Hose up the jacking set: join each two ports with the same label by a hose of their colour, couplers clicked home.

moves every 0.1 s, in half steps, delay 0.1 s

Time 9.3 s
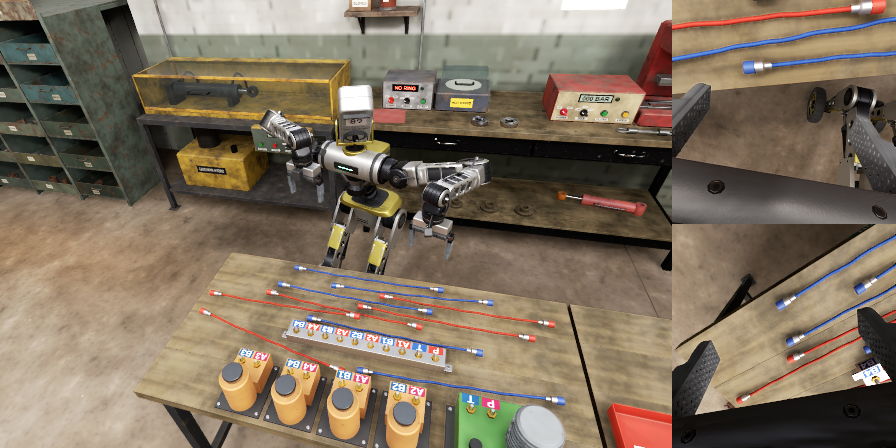C539 R463686521500600500583500444110e431644584 L563713473500600499417500555110e610672525

hold
R500496500 L500496500
R500488500e500488500 L500488500e500488500
R500474500e500472500 L500474500e500474500
R500462500e500462500 L500462500e500462500
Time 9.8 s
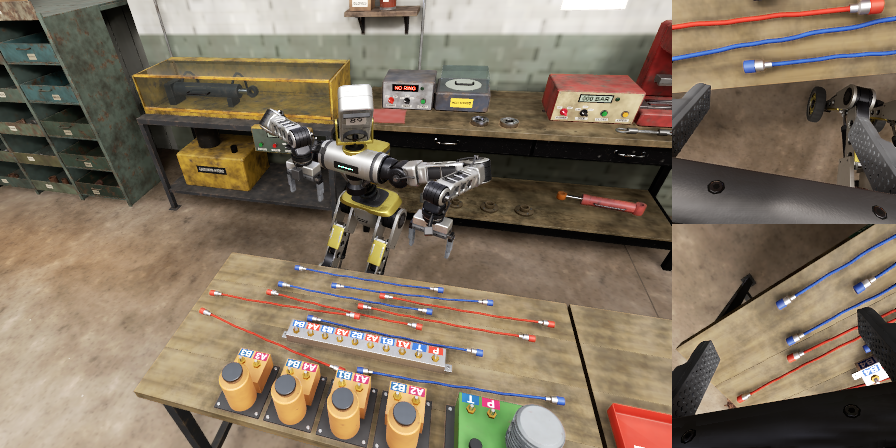C539 R463683521500600500583500444110e431641584 L563710473500600499417500555110e610669525

R500454500e502458499 L500454500e498456501
R500448500e504458499 L500448500e498452501
R500456500e502460499 L500456500e500458500
R500462500e500460500 L500462500e500462500
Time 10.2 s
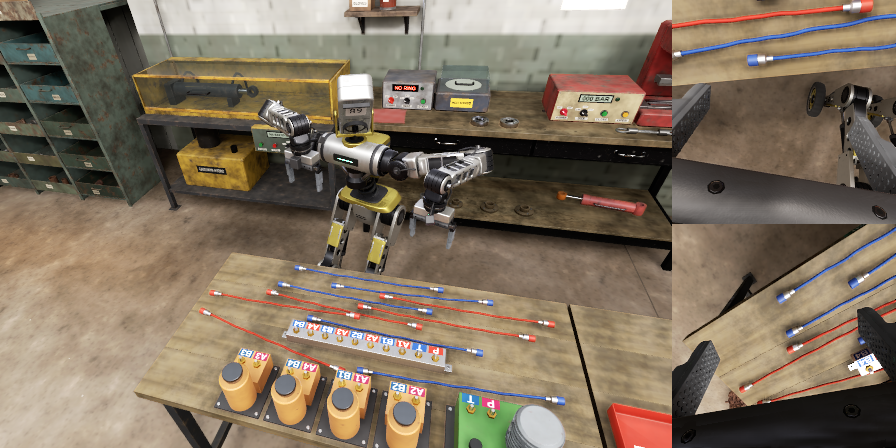C539 R463673521500600500583500444110e432632584 L563699473500600499417500555110e610660526

R500462500e500460500 L500462500e500460500
R500460500e500460500 L500460500e500460500
R500458500e500460500 L500458500e500460500
R500460500e500460500 L500460500e500460500
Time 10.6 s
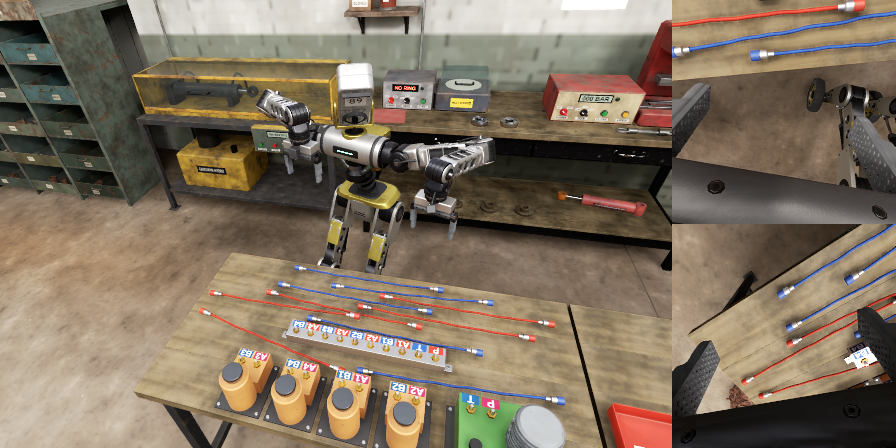C539 R463664521500600500583500444110e432623584 L563690473500600499417500555110e610651526

R500460500e500460500 L500460500e500460500
R500462500e500460500 L500462500e500460500
R500462500e500460500 L500462500e500460500
R500462500e500460500 L500462500e500462500
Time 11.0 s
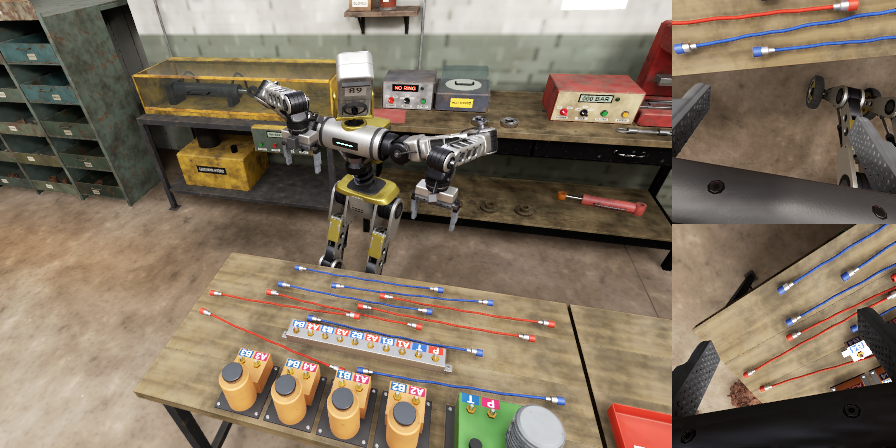C539 R463656521500600500583500444110e432614584 L563682473500600499417500555110e610642526

R500460500e500460500 L500460500e500460500
R500462500e497462499 L500462500e500462500
R500470500e496462501 L500470500e502466499
R500484500e496472501 L500484500e503478498
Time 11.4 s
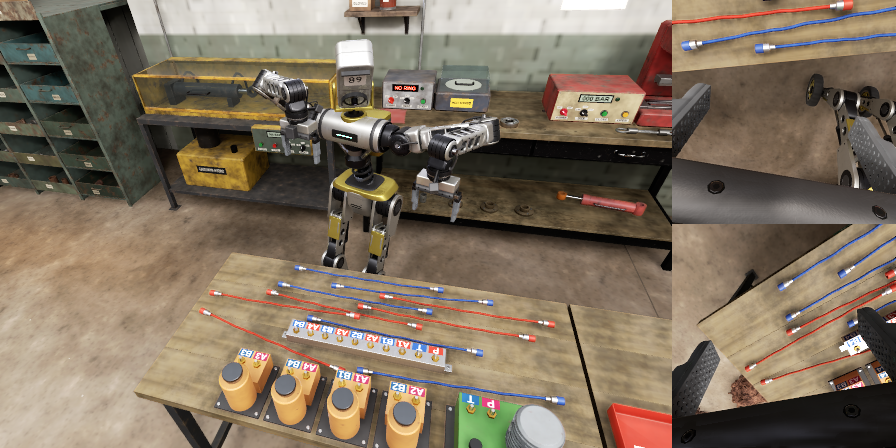C539 R463648521500600500583500444110e432606584 L563674473500600499417500555110e610634526

hold
hold
hold
hold
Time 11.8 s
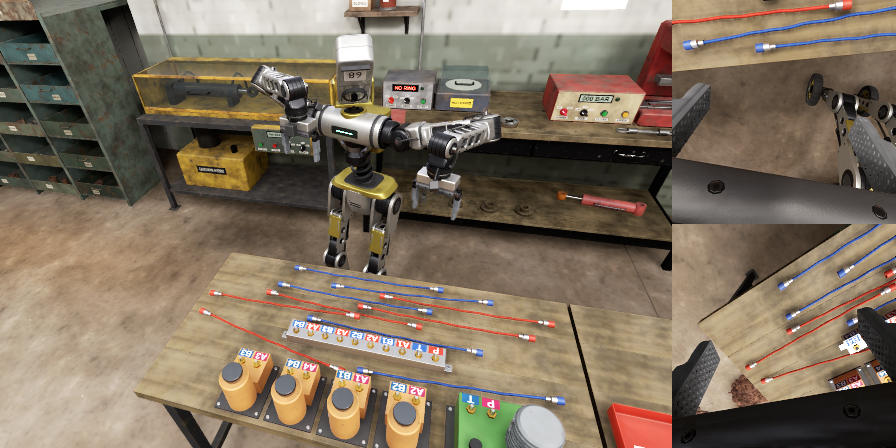C539 R463647521500600500583500444110e431605584 L563673473500600499417500555110e610633525

hold
B500500501
B500500505
B500500512
B500500520
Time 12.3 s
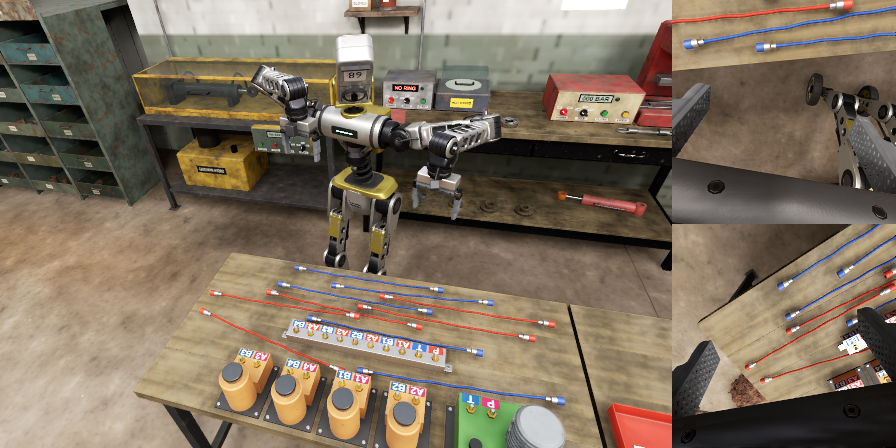C539 R464647520500600500584500445110e432605583 L564673473500600499416500555110e611633527

B500500527
B500500533
R502500499 L503500501 B500500540
B500500546
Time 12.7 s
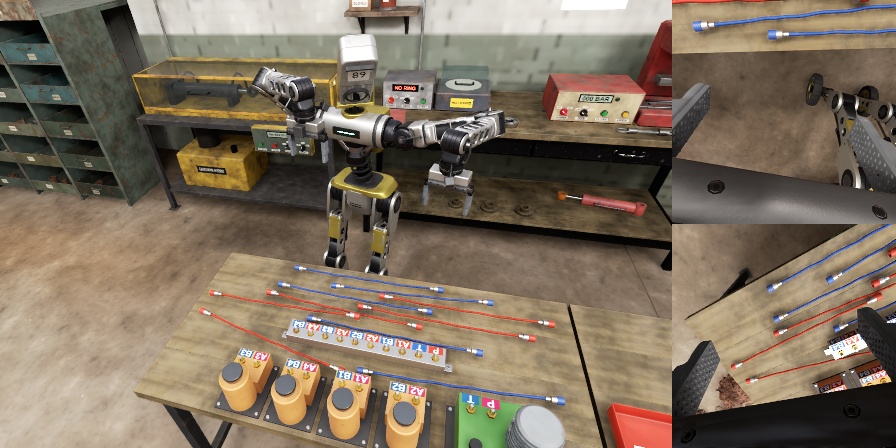C539 R472647516500600500588500453110e435605575 L576673478500600499412500547110e619633537

B500500552
B500500558
B500500563
B500500567
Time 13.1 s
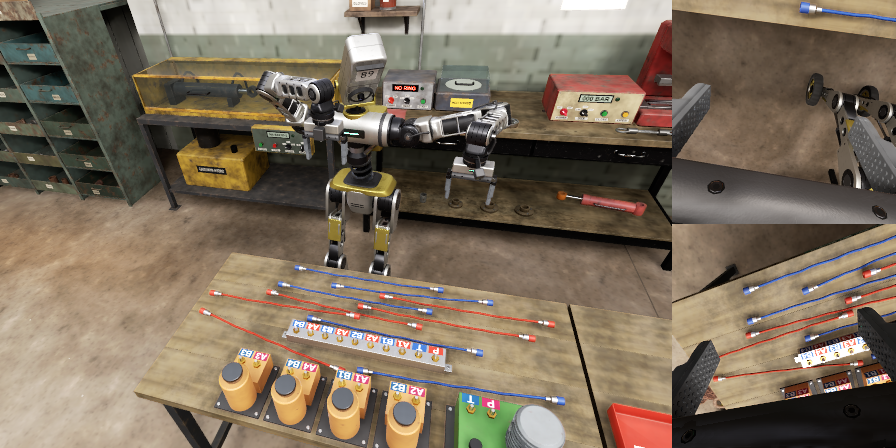C539 R486647511500600500594500466110e440605565 L594673488500600499406500534110e627633551

B500500571
L501498502 B500500575
R501498502 B500500578
B500500580
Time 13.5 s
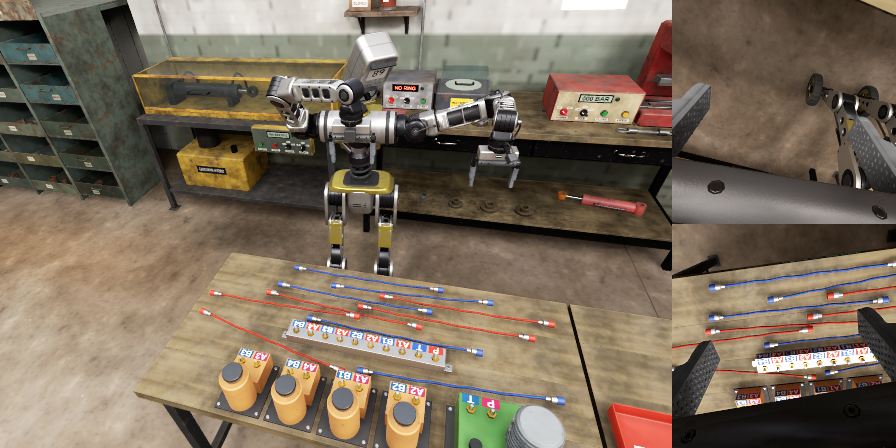C539 R510647507500600500599500489110e454605547 L621673512500600499401500510110e639633584

B500500581
R500500500 L500500500 B500500583
B500500583
B500500583
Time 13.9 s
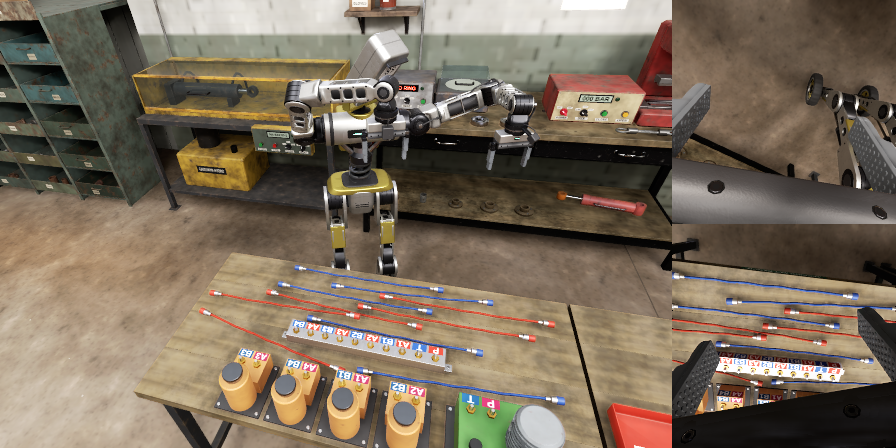C539 R535647510500600500599500515110e471604534 L641673541500600499401500485110e641633616

B500500583
R500500500 B500500581
B500500579
B500500576
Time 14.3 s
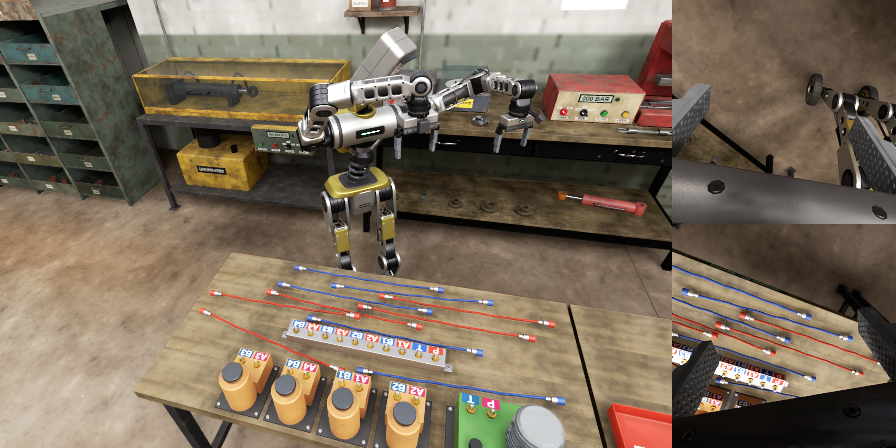C539 R559647518500600500592500539110e491605526 L654673575500600499408500461110e635633647

B500500574
B500500570
B500500565
B500500560
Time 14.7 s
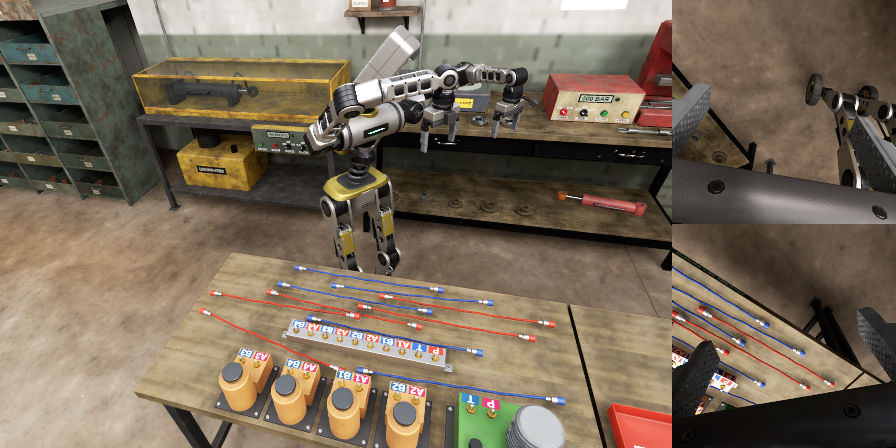C539 R576647529500600500583500556110e505605523 L658673603500600499417500444110e627633667

R499500498 L499500498 B500500555
B500500550
B500500544
B500500537
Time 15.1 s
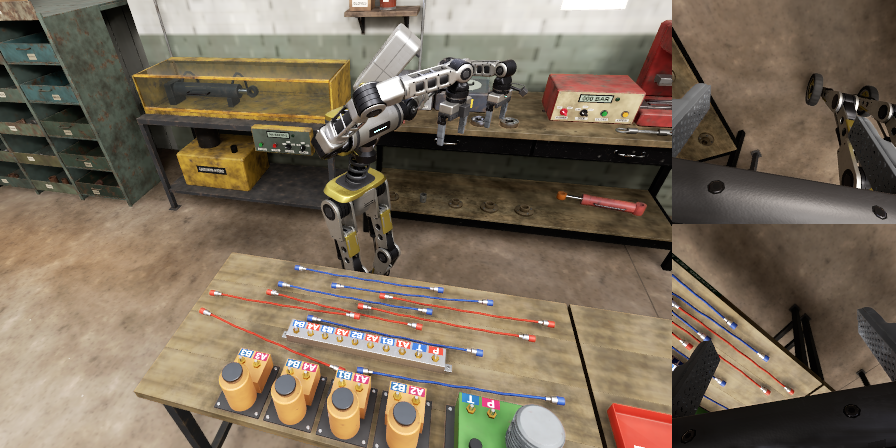C539 R590647542500600500571500571110e523605523 L656673630501600500429500429110e612633688

B500500530
R499500498 L501500497 B500500523
B500500517
R499500498 B500500510
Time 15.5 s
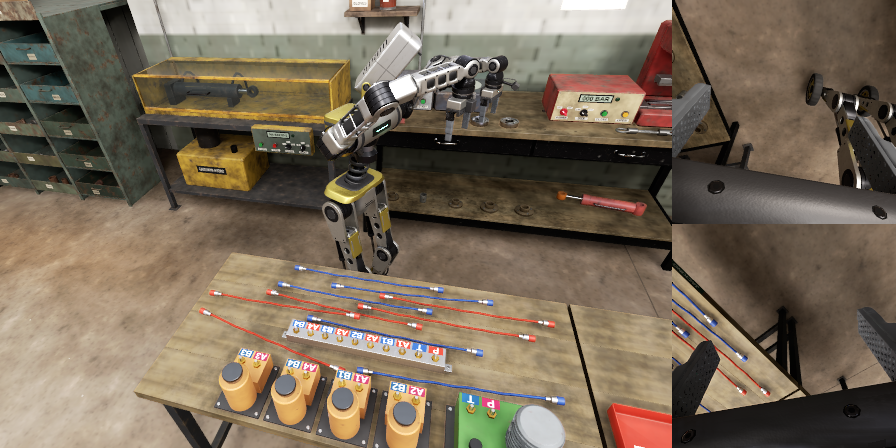C539 R595647548500600500565500576110e528605524 L654673641501600500435500424110e607633694

B501500502
B503500493
B507500485
L501500497 B511500477
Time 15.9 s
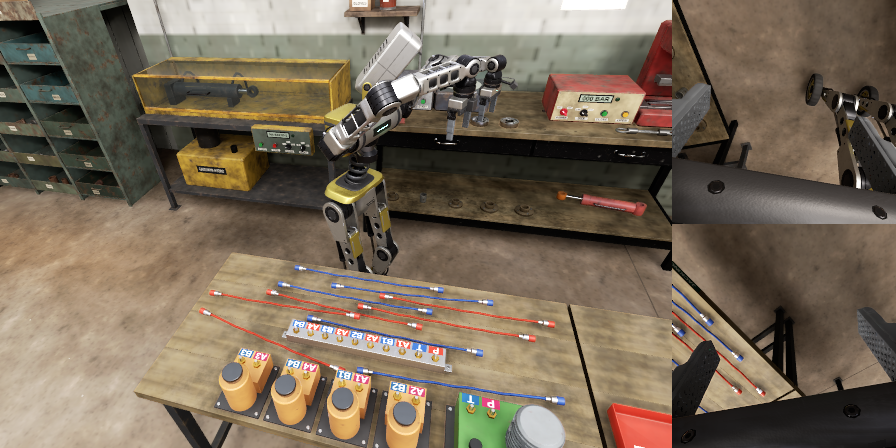C539 R595647548500600500565500576110e529604523 L654673641501600500435500424110e608633693

R501500497 B515500469
L501500497 B519499460
L501500497 B523499453
B527499446
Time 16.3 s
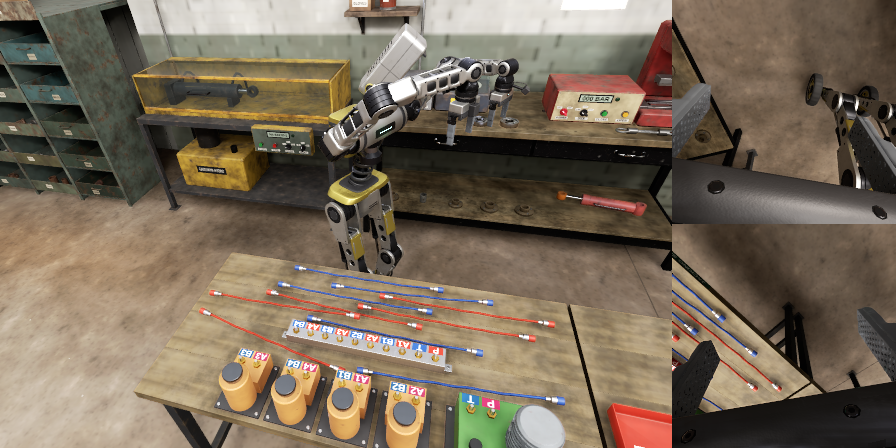C539 R594647535500600500572500569110e524604516 L662673621501600500428500431110e624632676

R501502497 B530498440
L501500497 B532498434
B534498430
B536497426
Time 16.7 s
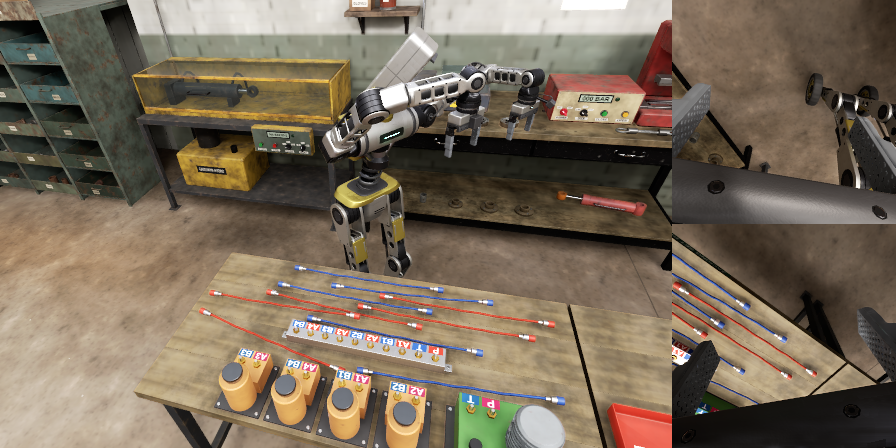C539 R588647511500600500584500554110e516605506 L672673583500600500416500446110e645632643

B538497422
B539497419
B539497418
B539497419
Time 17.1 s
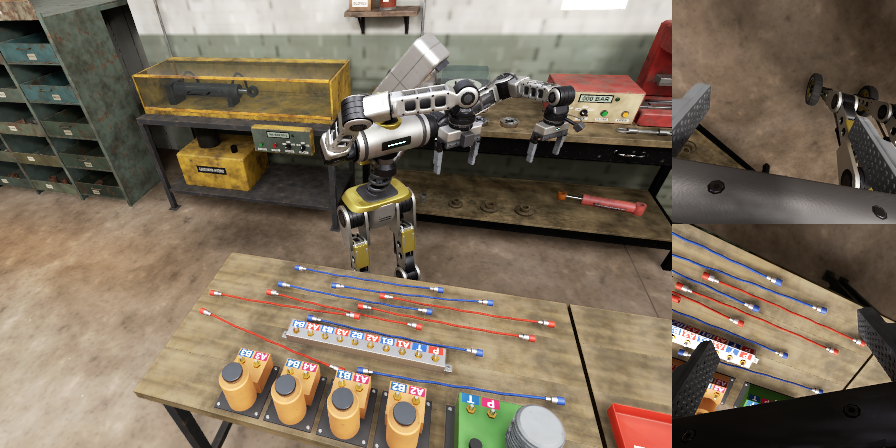C539 R577647487500600500593500535110e506605498 L673673540500600500407500464110e658632610

B539497419
B539497420
B538497422
B536498426
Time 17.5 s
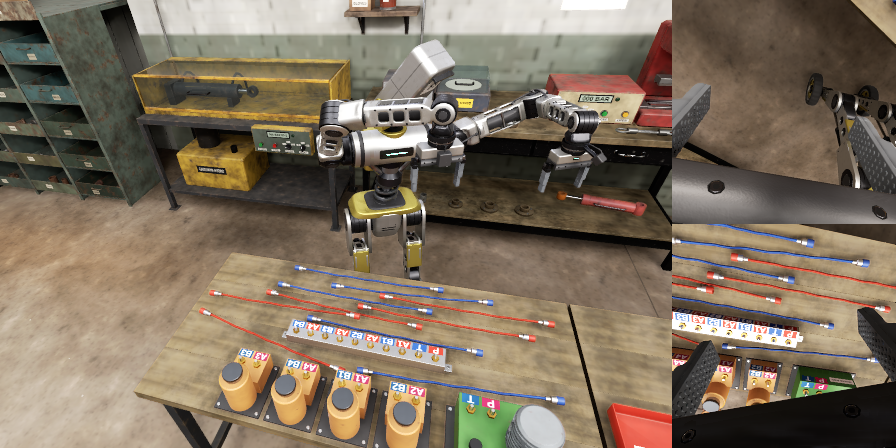C539 R554647461500600500600500508110e487605490 L662673485500600500400500491110e665632550

B534498430
B531498434
B529498440
B526499446
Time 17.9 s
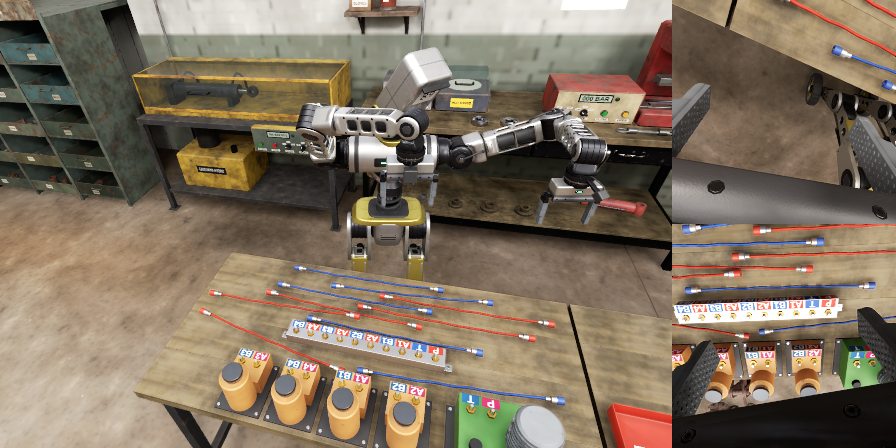C539 R532647445500600500599500487110e474605487 L643673446500600500401500512110e660632511

L501500502 B523499453
B519499461
B515499469
B511500477
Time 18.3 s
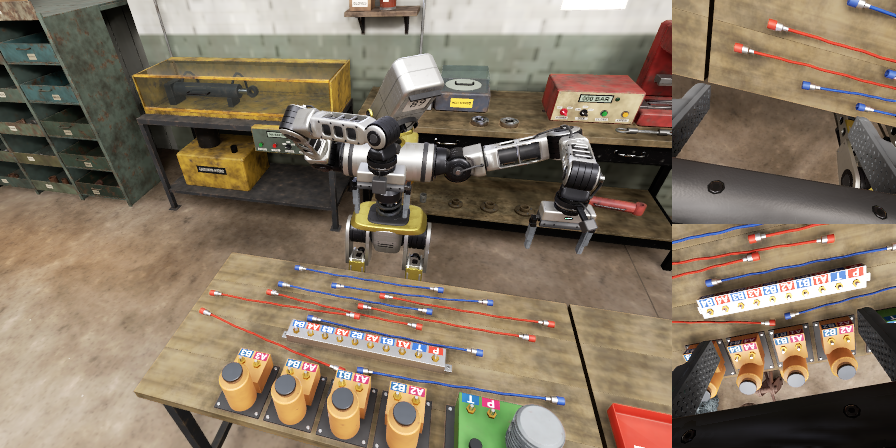C539 R517647437500600500597500474110e465605487 L626673424500600500403500526110e654632487

B507500485
R503498501 L504500502
R503498501
hold
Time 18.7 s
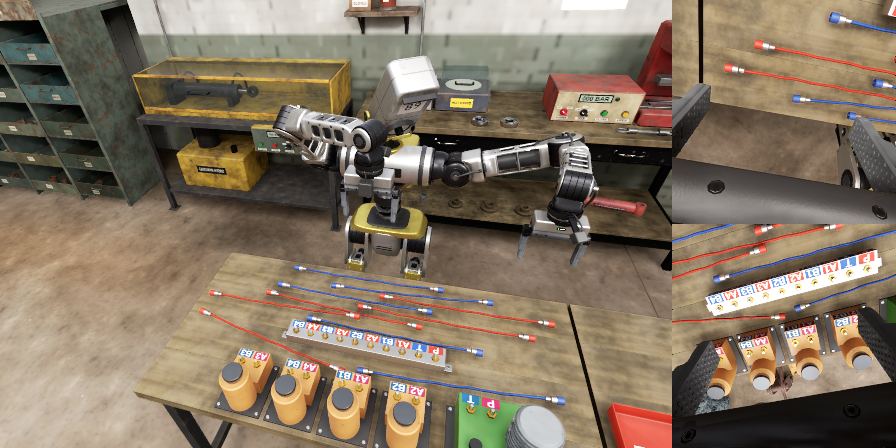C539 R512647436500600500596500470110e464605487 L622673418500600500404500529110e652633483

hold
hold
hold
hold
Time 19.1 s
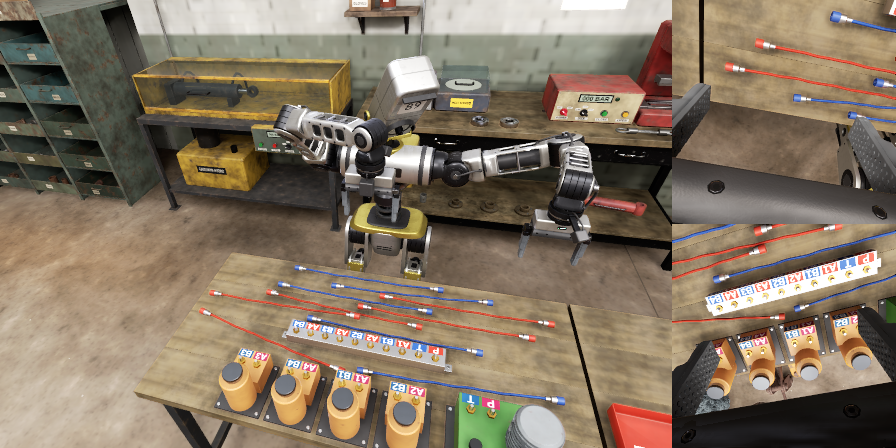C539 R513647436500600500596500471110e464605487 L622673419500600499404500529110e652633483

hold
L499508503502504499500
L497528507503514498500
L493558514507528496500
L485584524509544496500
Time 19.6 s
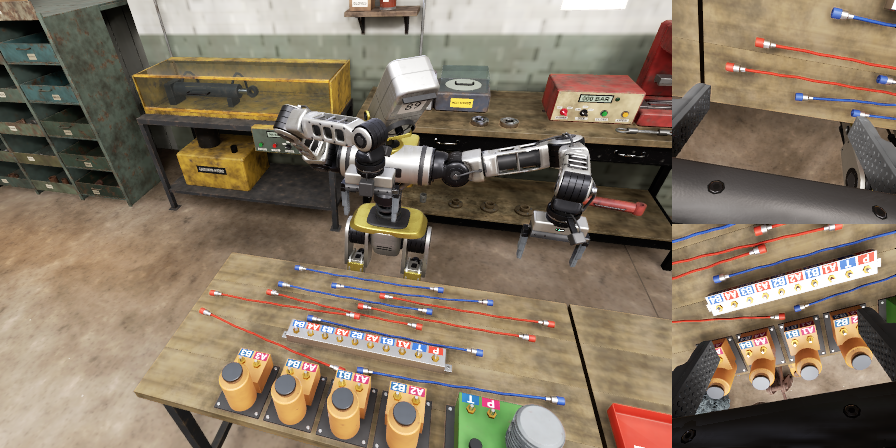C539 R513647436500600500596500471110e464605487 L621677420501600501407501536110e653636482

L472604533511560498500e515580490
L455612540509574499500e510594486
L437612547507582500500e502598489
L424602551505584504500e498598487
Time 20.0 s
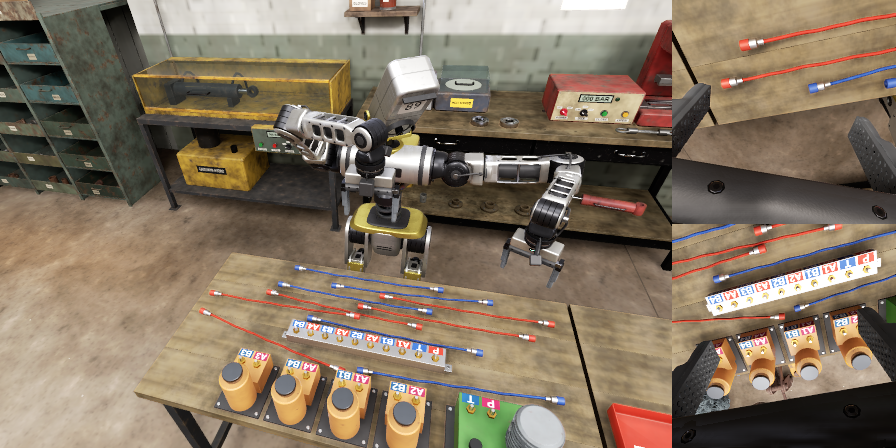C539 R513647436500600500596500471110e464605487 L614700427506600506435499576110e655655479

L416584551500584507500e488592486
L413564546497578509500
L422546542495566511500
L439528531495548511500
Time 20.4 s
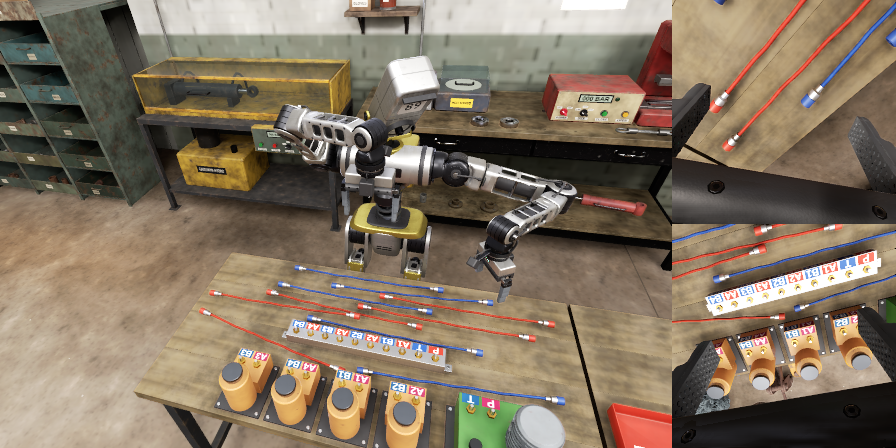C539 R513647436500600500596500471110e464605487 L595717438504600503490497599110e652673477

L462514518497530507500
L483506507
L497502502
hold
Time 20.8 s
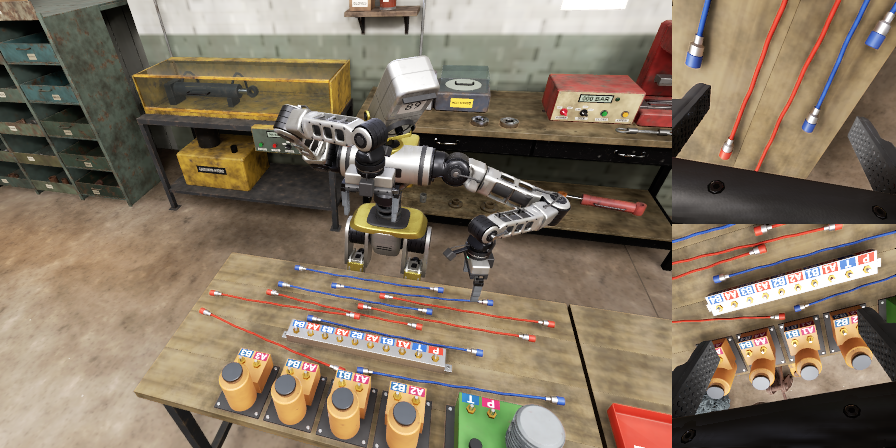C539 R513647436500600500596500471110e464605487 L588720441500600500509500600110e650677476

L502500499498500501500
R500502500500500500460
R494522492502510499460 L500500500
R486548483506522498460
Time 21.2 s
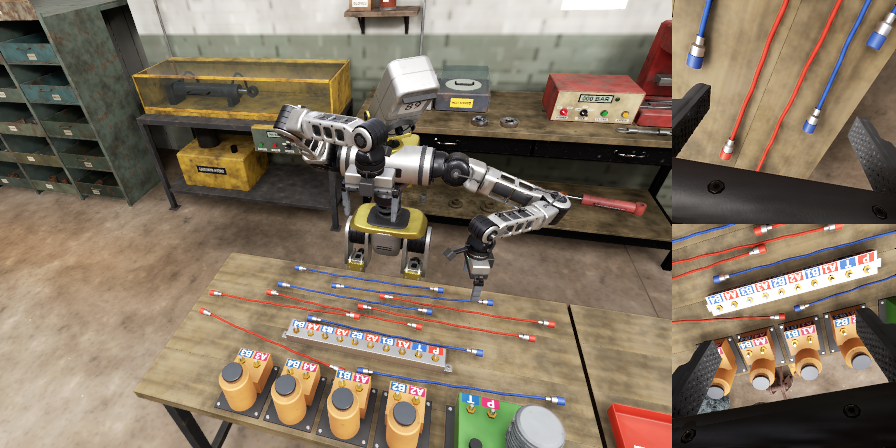C539 R513647436500600500595500470077e463605487 L589720441500600500509500600110e651676476

R477578472508536497460
R472598466508544494478
R471606464510548493500e479542473
R470608462510550493500e483542475
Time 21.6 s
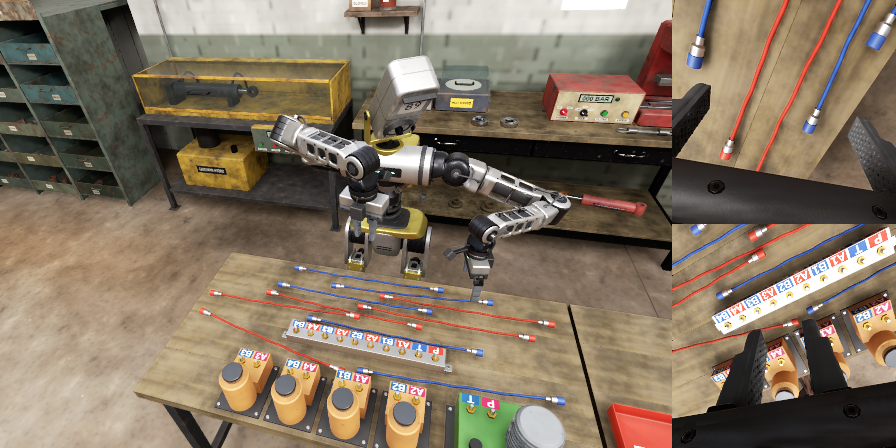C539 R508665429504600506583500444030e459613481 L588720441500600500509500600110e651676476

R473608463509550492500
R470608462508550490500
R470608462505550489500
R468606463505552489500
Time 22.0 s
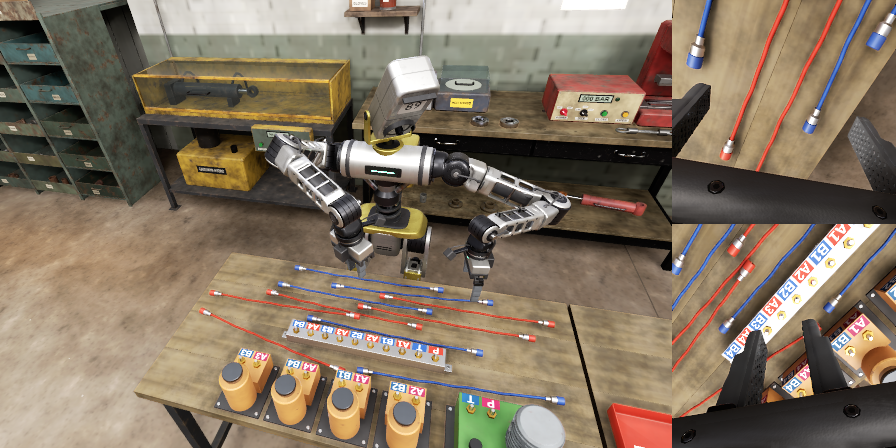C539 R501689421513599510556500417030e455625475 L588720441500600500509500600110e651676476

R470606462505550489500e485558481
R470606462502550489500
R472606461502552489500
R470606462501552487500
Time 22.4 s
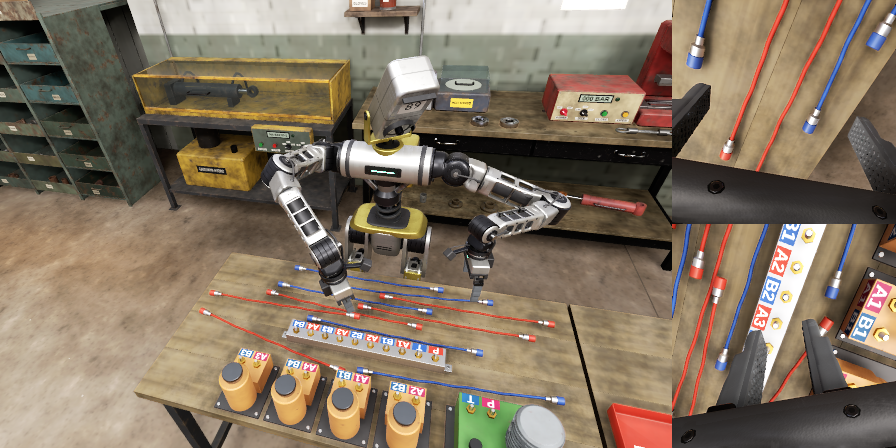C539 R495713413525597506521500402030e451639471 L588720441500600500509500600110e651676476

R470606462499552488500
R470606462498552489500
R470602462497552488500
R471596464495550489500
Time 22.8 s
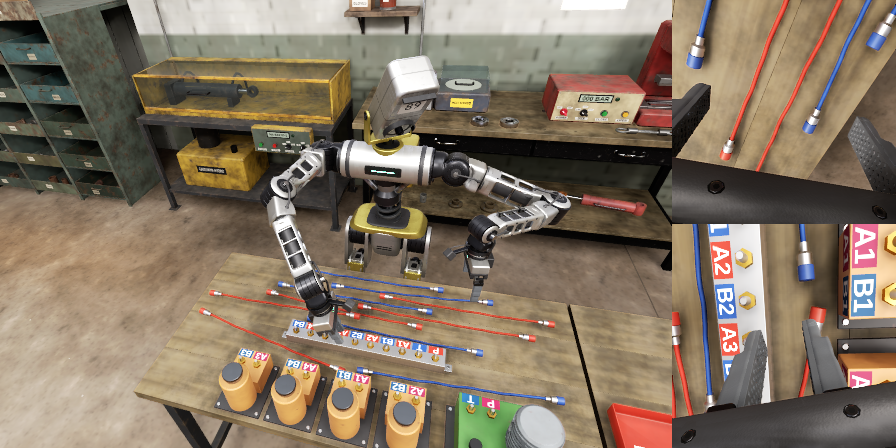C539 R488736405533594494481501402030e449656470 L588720441500600500509500600110e651676476

R478576471496542491500
R487550480496530493500
R495524489496516498500
R498508497
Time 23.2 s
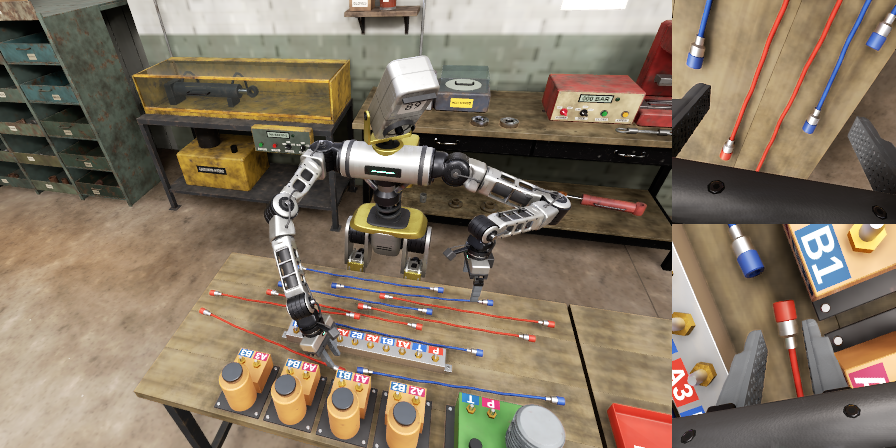C539 R484751399536592482455500411030e450666470 L588720441500600500509500600110e651676476

hold
hold
R501518502498500497500
R502538506498500494500
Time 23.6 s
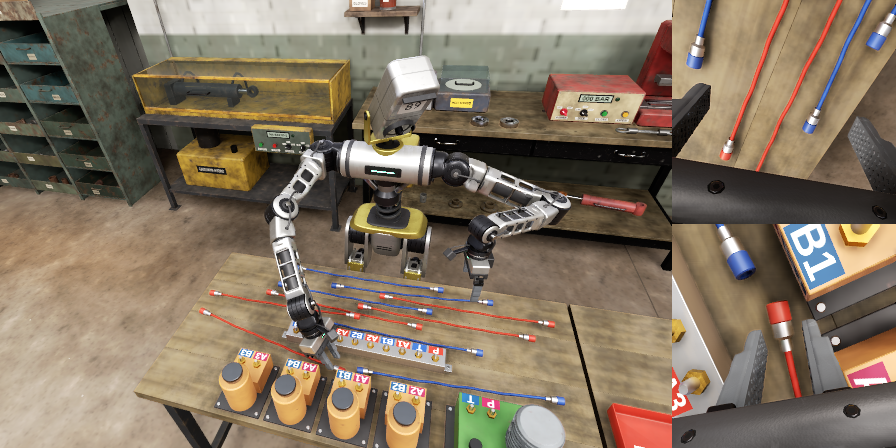C539 R484753399536591481454500411030e450667471 L588720441500600500509500600110e651676476

R502542506498500494500
R501532502
R501522502
R500512500
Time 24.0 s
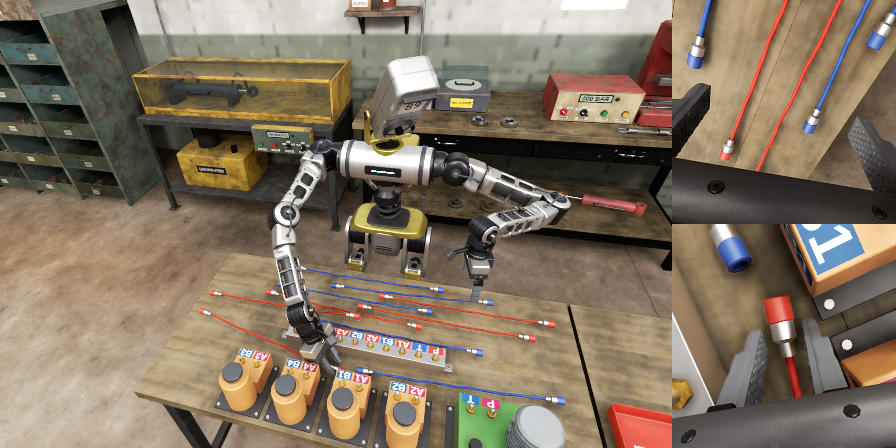C539 R484760400539590480454500411030e450672471 L588720441500600500509500600110e651676476

hold
R500502500
R500500500500500500470
hold
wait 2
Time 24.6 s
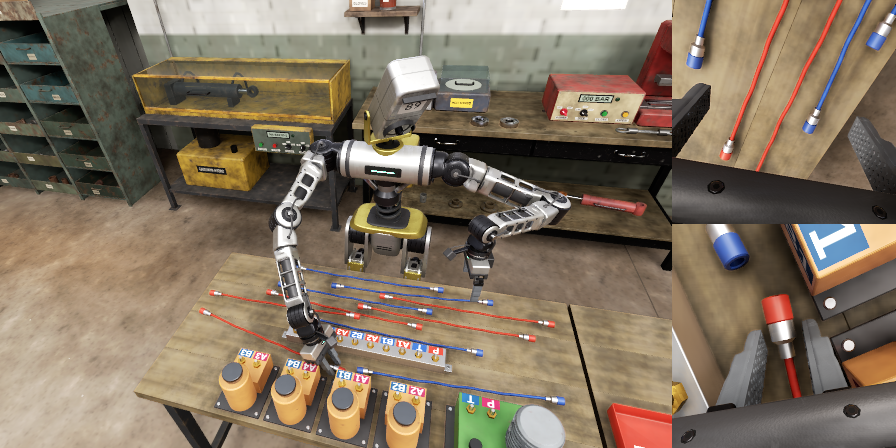C539 R484761400539590480454500411030e451674472 L588720441500600500509500600110e651676476

hold
hold
hold
hold
R498484501506492513500
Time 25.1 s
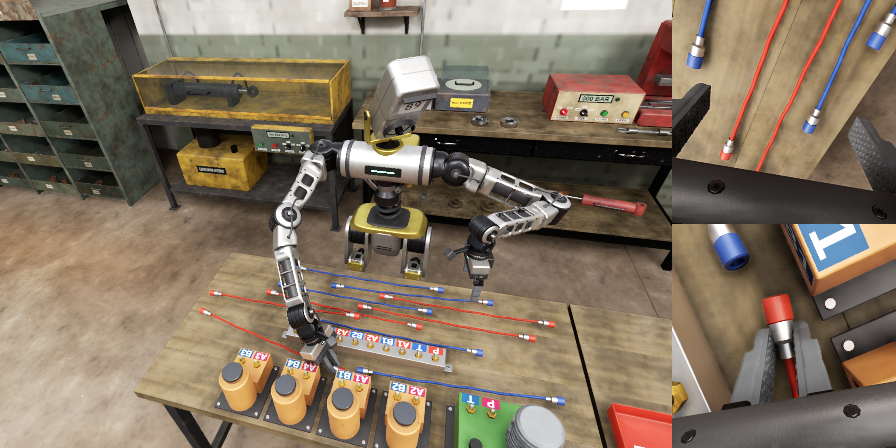C539 R484761400539590480454500411016e451674472 L588720441500600500509500600110e651676476

R496466501511480527500
R492448498516470542500e551468475
R487438499518462553500e565472475
R486432497516460559500e574470477
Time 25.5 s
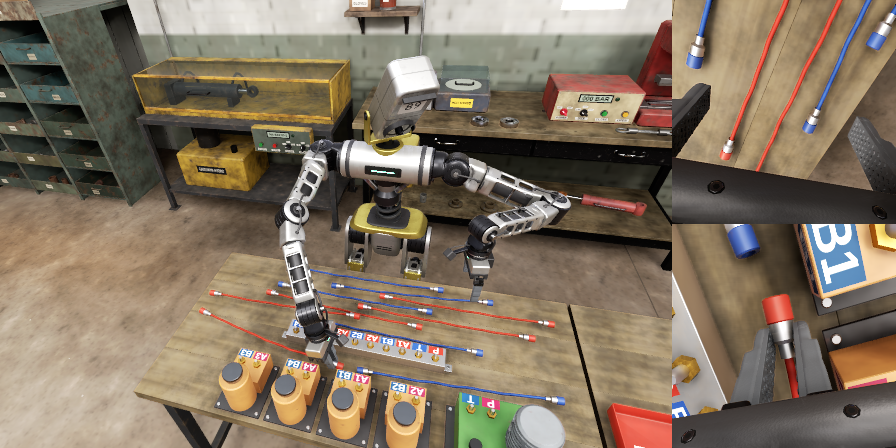C539 R483752400519598493470500405016e457669468 L588720441500600500509500600110e651676476

R485432496512458562500e573474483 Le498508501
R483436492508458562500e563484489
R481442489502458564500e548488492
R475452481496458563500e537494494
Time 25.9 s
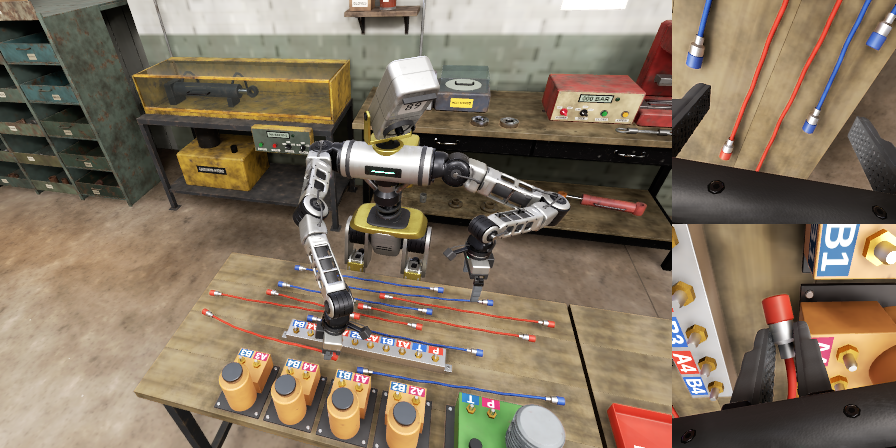C539 R479737398468595498505500400016e474663464 L589720441500600500509500600110e651677476

R471462471492458563500e527504501
R463474467486458562500e507514500
R458484463482458560500e491520504
R457490464477460556500e476528504
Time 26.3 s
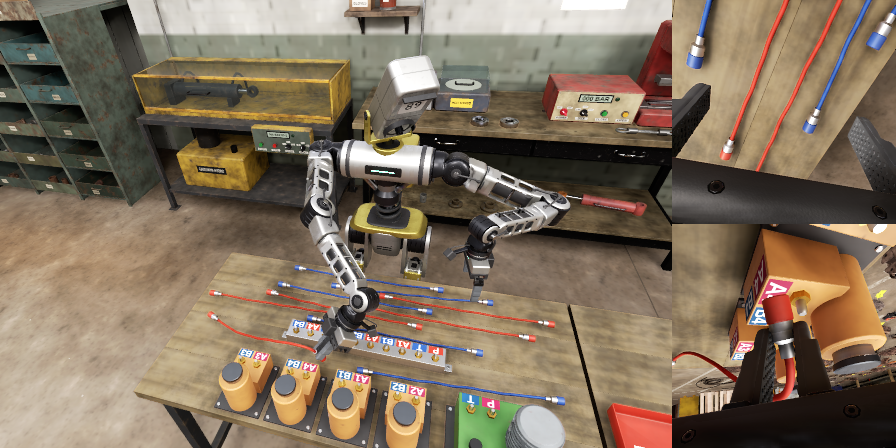C539 R471731391433570474536500407016e476665464 L588720441500600500509500600110e651677476

R461492466474462551500e474520505
R472496476480470538500e482512502
R480496485485480524500
R490500492492490513500
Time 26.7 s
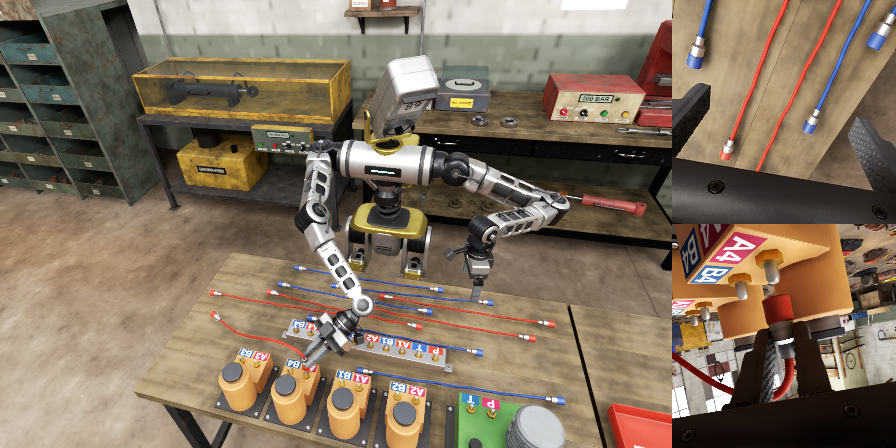C539 R465730386425543449556500417016e472668465 L588720441500600500509500600110e651677476

hold
hold
hold
hold
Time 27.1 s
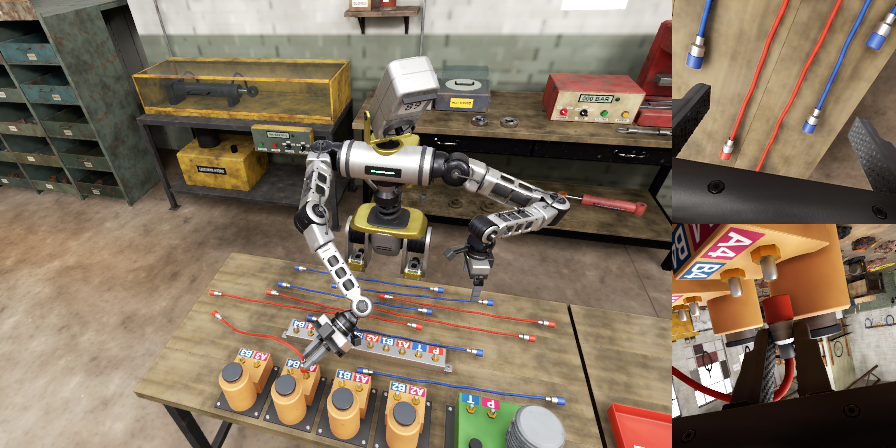C539 R464730386425541448557500418016e472669465 L588720441500600500509500600110e651677476

R500506500
R500514500499500503500
R500516500
R500514500
R500514500
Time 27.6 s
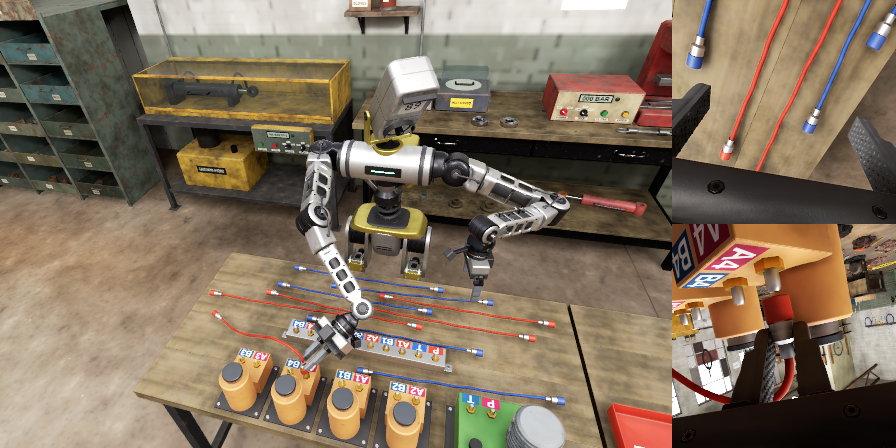C539 R464732385425540448557500418016e474671465 L588720441500600500509500600110e651677476

R500514500
R500514500
hold
hold
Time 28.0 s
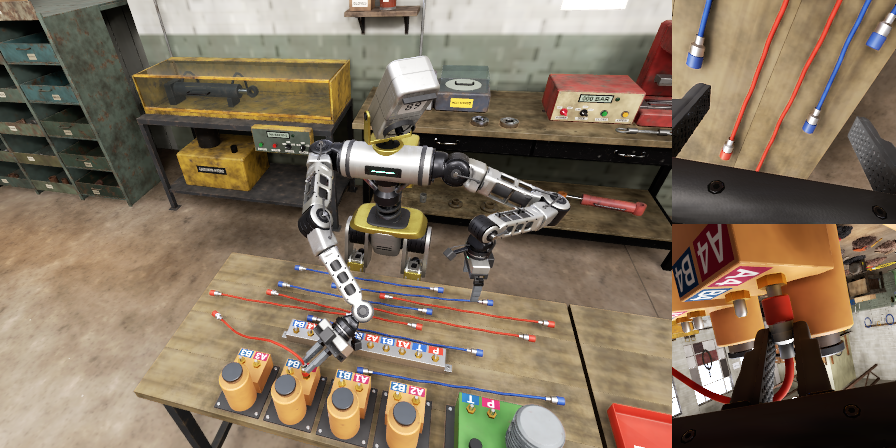C539 R465735386425540448557500418016e475673466 L588720441500600500509500600110e651677476

hold
hold
R500516500502500499500
R501532502502500496500e504534507
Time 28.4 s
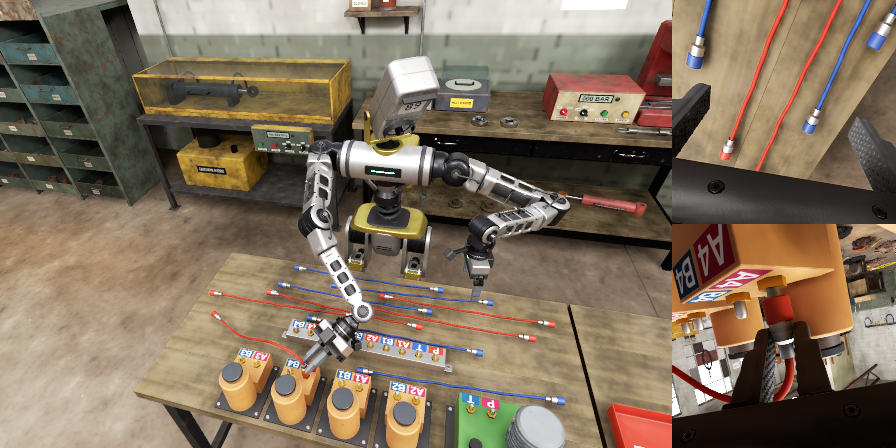C539 R465735386425540448557500418016e475674466 L588720441500600500509500600110e651677476

R502538503502500496500
R502548503504500492500
R504552502
R502550503
